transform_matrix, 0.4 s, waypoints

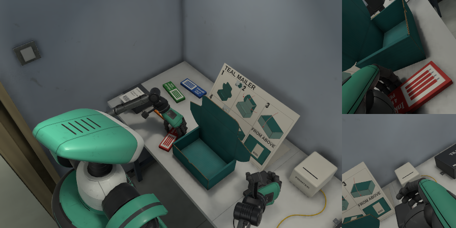R 477 -302 1099, 44 74 -51, 80 -58 -15, 60, tips 15 9 125, 21 84 126, 4 84 125, -12 85 122, -28 87 110. L 471 172 867, 1 0 -100, -30 95 -1, 48, tips 16 -14 124, 21 -78 125, 3 -77 125, -13 -76 122, -28 -73 109. Base. Camera -56 -562 2030, 38 54 -75, 79 -62 -5
right matrix: 0.405 0.801 0.441 0.477 0.338 -0.579 0.742 -0.302 0.850 -0.152 -0.505 1.099; gripper: 0.060; thumb: 0.015 0.009 0.125; index: 0.021 0.084 0.126; middle: 0.004 0.084 0.125; ring: -0.012 0.085 0.122; little: -0.028 0.087 0.110
left matrix: -0.954 -0.300 0.008 0.471 -0.300 0.954 -0.003 0.172 -0.007 -0.005 -1.000 0.867; gripper: 0.048; thumb: 0.016 -0.014 0.124; index: 0.021 -0.078 0.125; middle: 0.003 -0.077 0.125; ring: -0.013 -0.076 0.122; little: -0.028 -0.073 0.109
base: 0.000 0.000 0.000

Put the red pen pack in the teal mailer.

right thumb: 0.015 0.009 0.124
left matrix: -0.954 -0.300 0.008 0.470 -0.300 0.954 -0.003 0.173 -0.007 -0.006 -1.000 0.878; gripper: 0.034; thumb: 0.016 -0.036 0.121; index: 0.021 -0.065 0.123; middle: 0.004 -0.069 0.123; ring: -0.013 -0.074 0.122
